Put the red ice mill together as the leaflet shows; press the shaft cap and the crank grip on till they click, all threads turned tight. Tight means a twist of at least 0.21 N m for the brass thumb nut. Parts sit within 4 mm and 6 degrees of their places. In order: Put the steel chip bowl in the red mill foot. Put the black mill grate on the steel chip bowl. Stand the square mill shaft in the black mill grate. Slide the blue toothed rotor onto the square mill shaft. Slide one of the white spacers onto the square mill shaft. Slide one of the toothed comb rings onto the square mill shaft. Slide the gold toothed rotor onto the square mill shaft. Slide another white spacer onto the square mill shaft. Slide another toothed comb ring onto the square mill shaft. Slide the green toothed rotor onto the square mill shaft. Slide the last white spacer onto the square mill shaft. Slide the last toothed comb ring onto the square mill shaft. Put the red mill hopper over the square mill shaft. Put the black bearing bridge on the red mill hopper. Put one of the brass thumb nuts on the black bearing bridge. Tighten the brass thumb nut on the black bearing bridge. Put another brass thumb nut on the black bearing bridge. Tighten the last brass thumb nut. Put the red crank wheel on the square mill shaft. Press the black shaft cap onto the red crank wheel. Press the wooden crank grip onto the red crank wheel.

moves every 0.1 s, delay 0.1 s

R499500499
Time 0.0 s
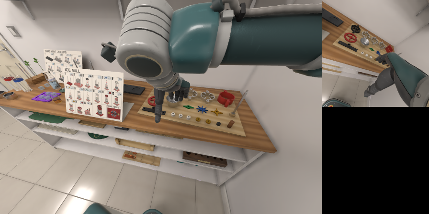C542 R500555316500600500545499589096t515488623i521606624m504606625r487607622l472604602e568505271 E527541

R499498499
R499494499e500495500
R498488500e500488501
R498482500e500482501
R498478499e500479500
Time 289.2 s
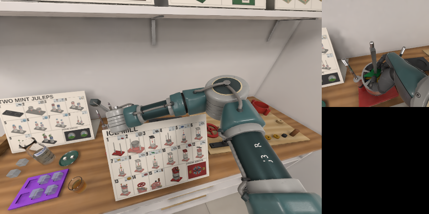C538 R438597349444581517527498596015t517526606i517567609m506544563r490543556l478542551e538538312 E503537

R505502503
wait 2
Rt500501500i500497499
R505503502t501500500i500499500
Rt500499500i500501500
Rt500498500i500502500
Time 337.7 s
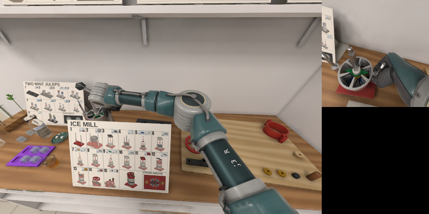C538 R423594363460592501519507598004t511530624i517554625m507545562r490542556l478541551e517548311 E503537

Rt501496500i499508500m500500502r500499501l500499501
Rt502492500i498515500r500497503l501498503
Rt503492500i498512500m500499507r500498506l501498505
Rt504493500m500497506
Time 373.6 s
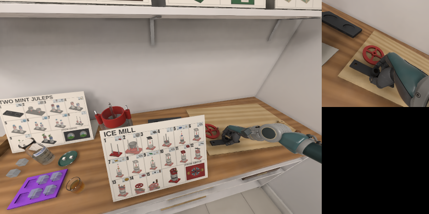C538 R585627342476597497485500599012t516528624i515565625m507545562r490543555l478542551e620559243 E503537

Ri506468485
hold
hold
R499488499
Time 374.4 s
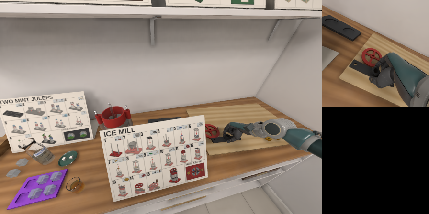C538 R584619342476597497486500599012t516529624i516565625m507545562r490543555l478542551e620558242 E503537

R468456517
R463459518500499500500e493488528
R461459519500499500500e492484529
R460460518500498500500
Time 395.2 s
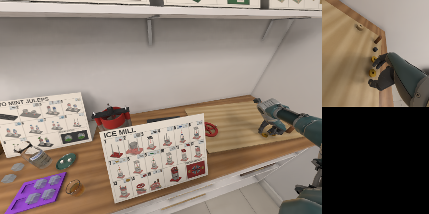C538 R656630359499600500600501493042t515518624i524575625m506575625r490540566l478539560e607557284 E486537

R503510493
R501509496
R499505498
hold
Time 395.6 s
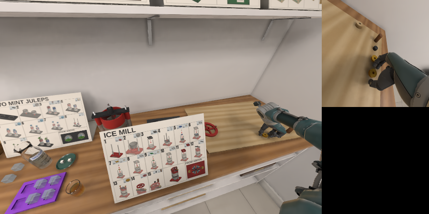C538 R657634358501600500600499493042t515518624i524575625m506575625r490540566l478539560e608558283 E486537

hold
Rt500504500i500498500m500497500
R499499499t500506500i500496500m500495500
Rt500506500m500495500
Rt500505500i500496501m500495500
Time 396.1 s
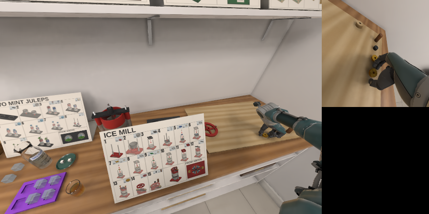C538 R657634358501600500600499493037t515521624i524573625m506572625r490540566l478539560e607558283 E486537

R499499498t500504500i500496500m500495500
Rt500504500i500495500m500495500
Rt500504500i500494500m500495500
Rt500499500m500499500
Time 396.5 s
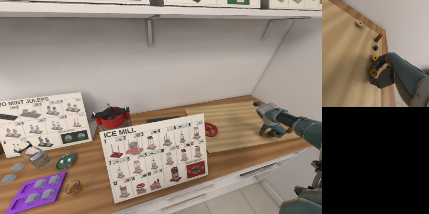C538 R657634358501600500600499493026t515526625i524568625m506566625r490540566l478539560e607558283 E486537

Rt500501500i499500500
Rt501507498i499498499m500497498l501500499
Rt501513497i499496499m500494498r500500497l501500497
hold
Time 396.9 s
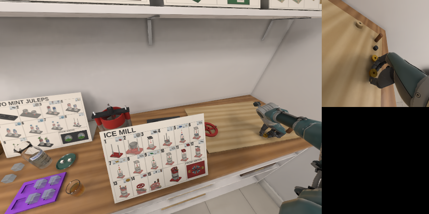C538 R657634358501600500600499493024t515526625i524566625m506566625r490540566l479539560e607558283 E486537

Rr500500497l501500497
Rr500500497l501500497
hold
Rr500500497l500500498
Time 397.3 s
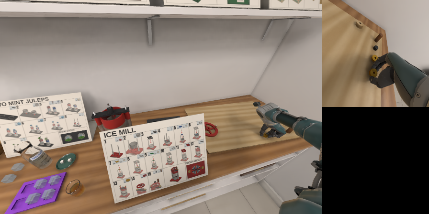C538 R657634358501600500600499493022t515528624i524566626m506565625r490540562l479539556e607558283 E486537

Rr500500497l500500498
R499500498
hold
Rr499501498l500501499
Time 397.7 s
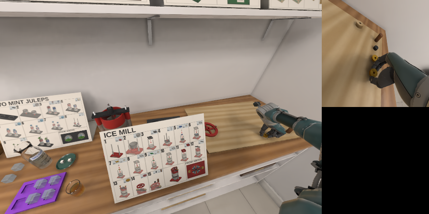C538 R657634358501600500600499493022t515528624i524566626m506565625r491540558l479539553e608558283 E486537

Rt500511497i499495498m500494498
R499497499l500501499
R499493499t500513496i499494498m500493497r500502499l500501499
R499487499t500513497
R499482498l500501499
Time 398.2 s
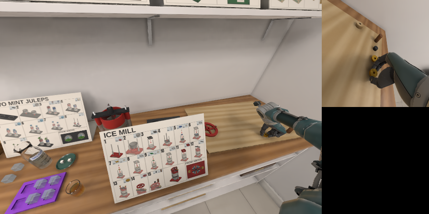C538 R657633358501600500600499493022t515528624i524565625m506565625r490542556l478541551e607558283 E486537

R498480498r500501499
R498482498
R499489498
hold
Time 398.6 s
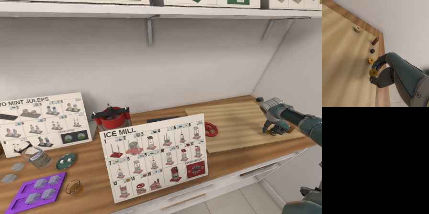C538 R657626358501600500600499493022t515528624i524565625m506565625r490543556l478541551e609557281 E486537

hold
hold
hold
R498487499
R496475500501499500500
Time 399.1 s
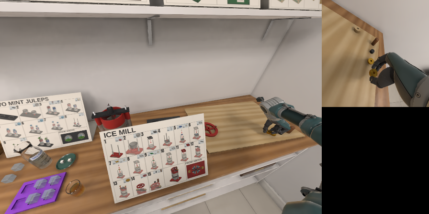C538 R657626358501600500600499493022t515528624i524565625m506565625r490543556l478541551e609557280 E486537

R488464503501494500500
R479462507500489500500
R470467512499485500500
R464476515499482500500t501514496
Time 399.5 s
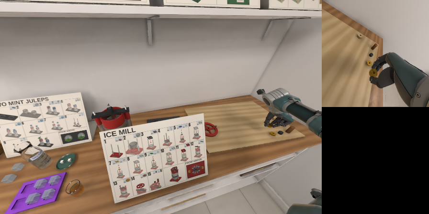C538 R651612360501600501600499503022t515528624i524565625m506565625r490543556l478541551e611555277 E486537

R462482516500480499500
R463484516500480500500
R463484516500480500500
R462484516500480500500
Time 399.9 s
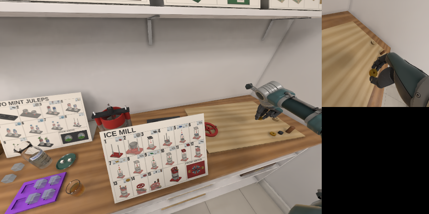C538 R636605367501600500595499530022t515528624i524565625m506565625r490543556l478541551e611555275 E486537

R461484516500480500500
R462484515500480500500e497493506
R462484515500480500500
R461484514500480501500
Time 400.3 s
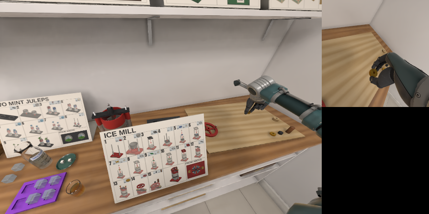C538 R621599374502600501583498556022t515528624i524565625m506565625r490543556l478541551e611554276 E486537

R460486512500481501500
R460485511500481500500
R460486510500480500500
R460486509500480500500
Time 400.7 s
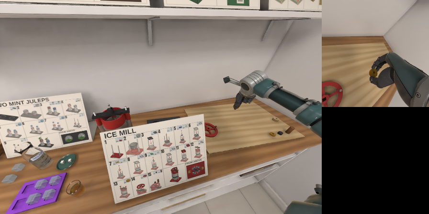C538 R605594380502600500564499577022t515528624i524565625m506565625r490543556l478541551e610552279 E486537

R459486508500480500500e495493507
R458487507500480500500e494491509
R457486507500480500500
R458487505500480500500
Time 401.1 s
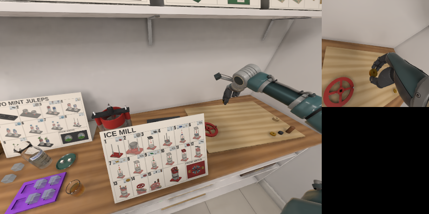C538 R588588383502600501540499592022t515528624i524565625m506565625r490543556l478541551e608549282 E486537

R457488504500480501500
R457489502500481501500
R455488502500481500500
R455489501500480500500
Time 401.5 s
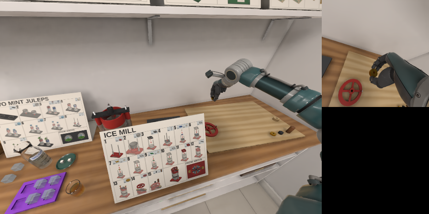C538 R571583385501600501513499599022t515528624i524565625m506565625r490543556l478541551e605546286 E486537

R455489500500480500500e490493513
R456489499500480500500e490492512
R457489498500480500500e488491514
R457490498500480501500e488493513
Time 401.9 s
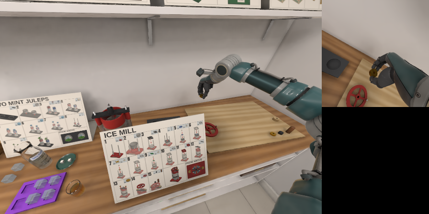C538 R553579386502600501484499599022t515528624i524565625m506565625r490543556l478541551e601543292 E486537

R458490497500480501500
R459489495500481500500
R460490494500481500500
R460490493500480500500
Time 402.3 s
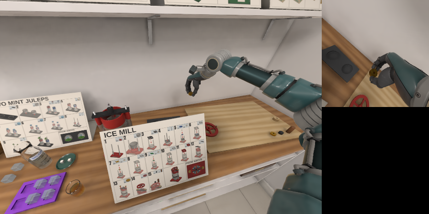C538 R536575385502600501458500591022t515528624i524565625m506565625r490543556l478541551e596540297 E486537

R461490492500480500500
R462490491500480500500e485495513
R463491490500480500500e485495512
R464491489500480501500e485496512
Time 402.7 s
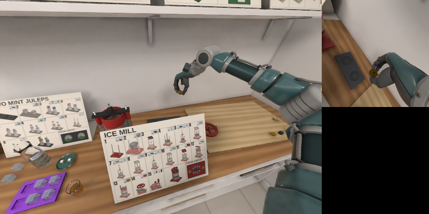C538 R521571382502600501434500575022t515528624i524565625m506565625r490543556l478541551e590539302 E486537

R464491488500480500500
R465490488500480500500
R465491487500481500500
R466492486500481500500
